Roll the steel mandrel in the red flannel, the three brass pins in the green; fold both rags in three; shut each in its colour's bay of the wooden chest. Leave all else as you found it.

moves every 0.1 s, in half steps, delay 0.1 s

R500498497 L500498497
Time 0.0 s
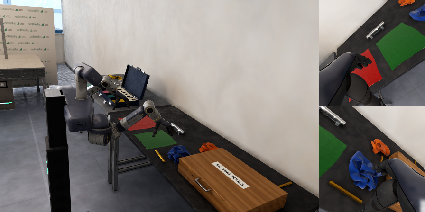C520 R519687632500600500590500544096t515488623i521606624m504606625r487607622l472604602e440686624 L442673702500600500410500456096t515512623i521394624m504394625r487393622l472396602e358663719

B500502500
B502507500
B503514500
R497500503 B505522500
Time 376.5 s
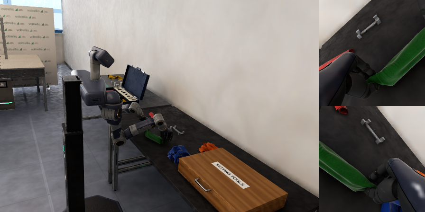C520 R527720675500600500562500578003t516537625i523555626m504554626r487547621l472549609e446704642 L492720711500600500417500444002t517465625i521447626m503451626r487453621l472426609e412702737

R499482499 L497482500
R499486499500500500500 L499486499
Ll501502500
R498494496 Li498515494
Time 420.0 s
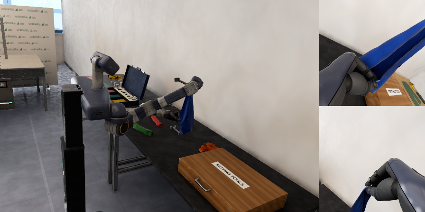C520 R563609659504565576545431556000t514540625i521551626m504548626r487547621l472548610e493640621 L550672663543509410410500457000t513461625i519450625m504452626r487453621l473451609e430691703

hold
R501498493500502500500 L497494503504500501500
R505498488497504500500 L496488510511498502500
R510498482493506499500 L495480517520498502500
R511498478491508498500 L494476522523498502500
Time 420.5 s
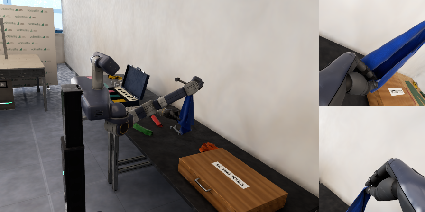C520 R565609657506567574547432557000t514540625i521551626m504548626r487547621l472548610e494639621 L550670666543517412410503456000t513461625i519450625m504452626r487453621l473451609e430687707

R511498478491510498500e507492495 L494476522524496503500e504478517
R511500478490510499500 L494476522526496504500e502450537
R512500481490508499500 L495474520526498504500e501434544
R512500481491508498500 L496476523526498504500
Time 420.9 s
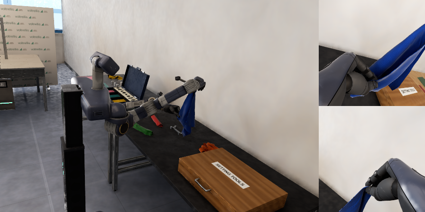C520 R568609653511571569550435558000t514540625i521551626m504548626r487547621l472548610e495638620 L549666671545532417411508455000t513461625i519450625m504452626r487453621l473451609e430680712

R512502481493510499500 L497478519524498503500
R512504481493510499500 L497478519526496501500
R510504482490508499500 L497478519527496503500
R507506483490508499500 L498478517526498504500
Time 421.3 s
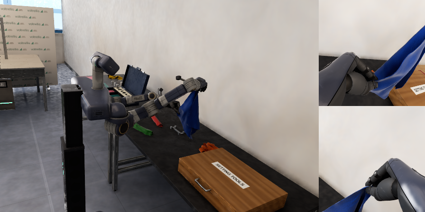C520 R571610649517576563553439559000t514540625i521551626m504548626r487547621l472548610e497638619 L549662677546551427412516456000t513461625i519450625m504452626r487453621l473451609e430667719

R509510484491510498500 L498478517526498504500
R509512484491510498500 L498478517524496503500e506452514
R509514484491510498500 L499478516524496503500
R509514484491508498500 L501480514526498504500
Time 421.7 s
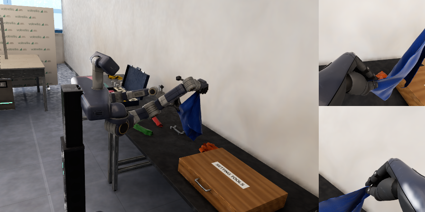C520 R574613646523580556557443559000t514540625i521551626m504548626r487547621l472548610e498641618 L549658682546565439412521457000t513461625i519450625m504452626r487453621l473451609e431657722

R508516485490508499500 L499482513526498504500
R508518485490510499500 L501482514526496501500
R508520488493510499500 L502482513526496501500
R506522490493508499500 L501484511526498504500
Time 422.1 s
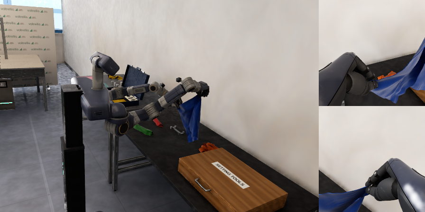C520 R576618644527583549561446559000t514540625i521551626m504548626r487547621l472548610e498644618 L550655686545576454413527460000t513461625i519450625m504452626r487453621l473451609e432649723

R505526488490508499500 L502484510526498504500
R506528490490510499500 L502484510526496504500e508458500
R506528490491510498500 L503486508524496503500
R505530491491508498500 L503486508524498503500
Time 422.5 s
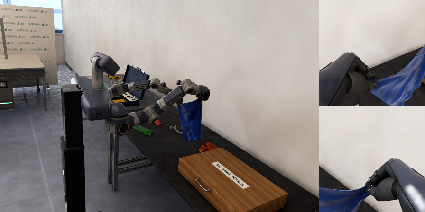C520 R578624641531586540564450558000t514540625i521551626m504548626r487547621l472548610e497649618 L550652690544585471413532463000t513461625i519450625m504452626r487453621l473451609e434640723

R504532493490508499500e493520502 L505486507527498503500
R504534493490510499500e489522503 L505486507527496503500
R502534494491510498500 L504488504524496503500
R502534494491510498500 L504488504524498503500
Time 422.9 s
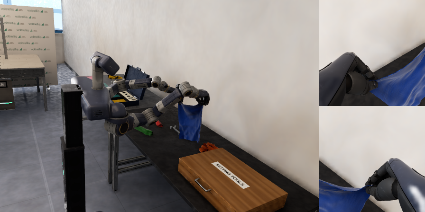C520 R579632640534588532568453557000t514540625i521551626m504548626r487547621l472548610e495654619 L552650692542590489413537468000t513461625i519450625m504452626r487453621l473451609e437633721

R504536496492508500500 L506488505526498504500
R504540496492508500500 L506488505526496504500
R501540496491510498500 L507490504527496503500e518470486
R501540496491510498500 L507490501524498503500e518472486
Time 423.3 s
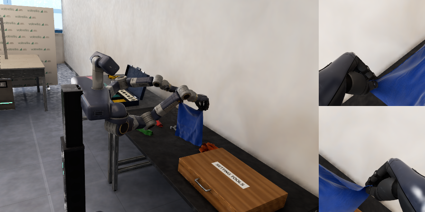C520 R581641639537590524571456555000t515540625i521551626m504548626r487547621l472548610e492661618 L553648695540592507412540474000t513461625i519450625m504452626r487453621l473451609e440627719

R500532497493506499500 L504490501520498502500e516480488
R500522497496504499500 L503494500514498502500
R500512497 L501496499507498501500
L499498499
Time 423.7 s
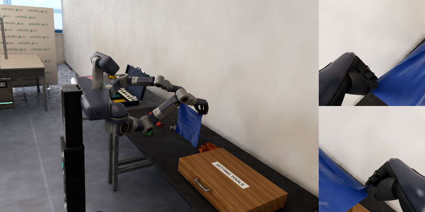C520 R581646639538591519573458554000t515540625i521551626m504548626r487547621l472548610e491665618 L555646696538591518412541477000t513461625i519450625m504452626r487453621l473451609e442624717

hold
hold
hold
hold
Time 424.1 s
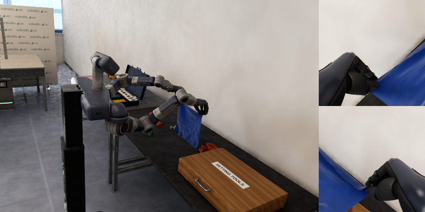C520 R581646639538591519573458554000t515540625i521551626m504548626r487547621l472548610e491665618 L554647696538591518412541477000t513461625i519450625m504452626r487453621l473451609e442624717

hold
hold
hold
hold
